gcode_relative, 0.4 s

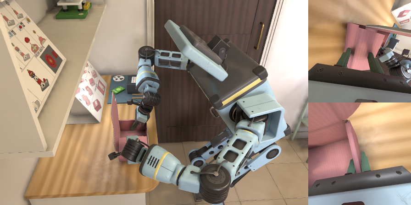R 523 -109 23, 49 -7 -87, -16 -99 0, 10. L 550 114 89, -8 -70 -70, -8 -70 71, 50. Base. Camera 631 908 915, -18 -79 -58, -98 22 0

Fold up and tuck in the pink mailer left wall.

T1 G91 G1 X0.0 Y0.0 Z0.0 A0.0 B0.0 C0.0 S8.6
